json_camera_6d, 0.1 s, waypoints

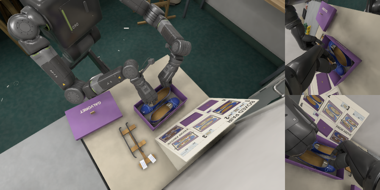R 52 16 848, 15 34 93, 60 71 -36, 3, tips 15 34 125, 16 59 125, 6 44 74, -10 40 66, -21 39 59. L 141 -59 883, 30 60 75, 86 -50 6, 0, tips 15 -37 125, 16 -56 126, 6 -43 74, -10 -40 66, -21 -39 59. Base. Camera 902, 1 -42 -91
{"right": {"position": [0.052, 0.016, 0.848], "rotation": [0.783, -0.615, 0.095, 0.603, 0.712, -0.359], "gripper": 0.003, "thumb": [0.015, 0.034, 0.125], "index": [0.016, 0.059, 0.125], "middle": [0.006, 0.044, 0.074], "ring": [-0.010, 0.040, 0.066], "little": [-0.021, 0.039, 0.059]}, "left": {"position": [0.141, -0.059, 0.883], "rotation": [-0.410, -0.626, 0.664, 0.863, -0.502, 0.060], "gripper": 0.000, "thumb": [0.015, -0.037, 0.125], "index": [0.016, -0.056, 0.126], "middle": [0.006, -0.043, 0.074], "ring": [-0.010, -0.040, 0.066], "little": [-0.021, -0.039, 0.059]}, "base": [0.000, 0.000, 0.000]}

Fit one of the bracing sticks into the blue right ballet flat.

{"right": {"position": [0.042, 0.030, 0.841], "rotation": [0.708, -0.691, 0.146, 0.693, 0.641, -0.330], "gripper": 0.006, "thumb": [0.015, 0.032, 0.125], "index": [0.015, 0.062, 0.126], "middle": [0.006, 0.044, 0.074], "ring": [-0.010, 0.040, 0.065], "little": [-0.021, 0.039, 0.059]}, "left": {"position": [0.141, -0.059, 0.884], "rotation": [-0.417, -0.626, 0.659, 0.862, -0.502, 0.069], "gripper": 0.000, "thumb": [0.015, -0.036, 0.125], "index": [0.016, -0.056, 0.126], "middle": [0.006, -0.043, 0.073], "ring": [-0.010, -0.040, 0.066], "little": [-0.021, -0.039, 0.058]}, "base": [0.000, 0.000, 0.000]}
